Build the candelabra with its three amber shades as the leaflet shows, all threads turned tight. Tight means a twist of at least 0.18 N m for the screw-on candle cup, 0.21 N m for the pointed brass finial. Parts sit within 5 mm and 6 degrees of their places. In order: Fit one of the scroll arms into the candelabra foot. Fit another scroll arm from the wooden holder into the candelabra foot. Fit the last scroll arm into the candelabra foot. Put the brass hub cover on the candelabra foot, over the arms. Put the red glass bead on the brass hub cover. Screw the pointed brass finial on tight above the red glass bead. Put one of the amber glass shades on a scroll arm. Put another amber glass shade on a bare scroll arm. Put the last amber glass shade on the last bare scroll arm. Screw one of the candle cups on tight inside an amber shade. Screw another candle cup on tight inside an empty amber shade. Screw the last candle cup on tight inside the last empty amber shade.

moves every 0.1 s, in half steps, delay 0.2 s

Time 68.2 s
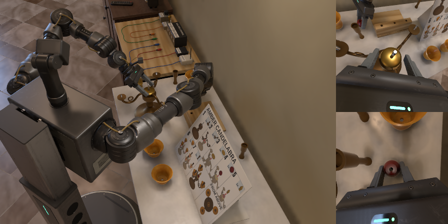C546 R536803573481590540590500543042e521726491 L476763540568570480472500404070e376692580

R503456494
R503466494
R500482496
hold
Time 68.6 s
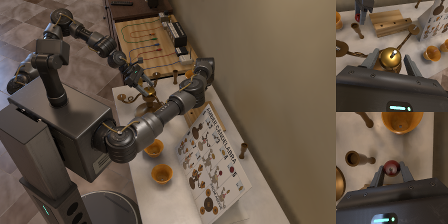C546 R536795573481590540590500543042e524721489 L476763540568570480472500404070e376692580

hold
hold
R500482500 L498482500
R500460500 L494464503
R500430500 L477446512500496500500
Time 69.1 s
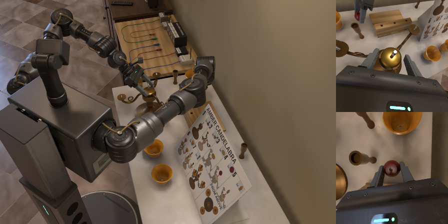C546 R536793572481590540590500543042e525719488 L476763540568570480472500404070e376692580

R498412498 L453440524500494500500
R498398500 L430442539500492498500
R498394500 L412450552500492498500e391472505
R496392502 L406456555500490498500e381476500
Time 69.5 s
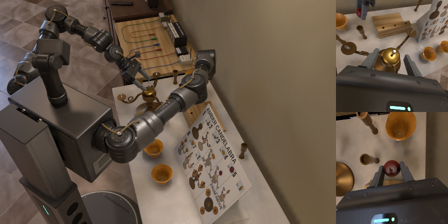C546 R536784572481590540590500543042e525712487 L474755541568571481474500403070e370686580

R498392500 L404456555500490498500e380484494
R498394498 L406458553500490500500e378494490
R500394500e454432518 L406458555500490500500e381498482
R498398502e448438519 L406458555500490500500e384502476
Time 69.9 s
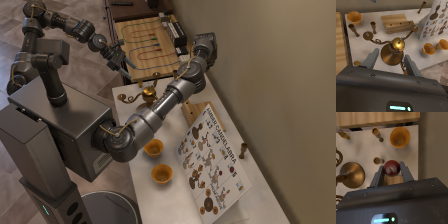C546 R536760572481590540590500543042e521699488 L454744553571569487481500402070e346681580

R500404500e450448517 L406458555500490500500e386508473
R500424500e461462512 L406458555500490500500e393514467
R500444500e473474507 L406458555500488500500e397518464
R500472500e488486503 L408458555500488498500e405522460
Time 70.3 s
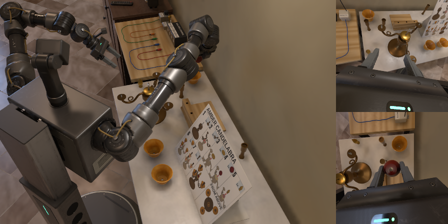C546 R536739572481590540590500543042e512686492 L435735564572569492488500401070e322682576

L408456555500490498500
R500500500500500500500 L408456557500490500500
L408456557500490500500
L408458555500490500500
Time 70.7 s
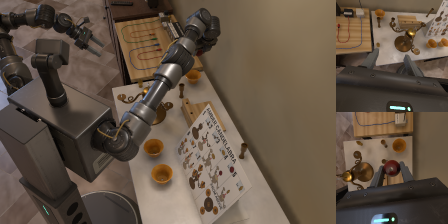C546 R536732572481590540590500543042e508683493 L415727575574568497496500400070e302687568

L410460551500490500500
L421464546500490500500
L436470540500492500500
L455478530e485500486
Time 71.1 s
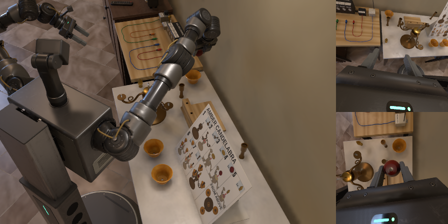C546 R536732572481590539590500543042e508683493 L397718586574567502503500400070e290693561

L472484519502496500500
L485490511
hold
hold
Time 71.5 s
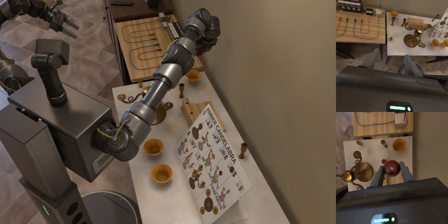C546 R536732572481590539590500543042e508683493 L386713593575566505507500400070e286694558

hold
B499500499
B494500490
B483500474
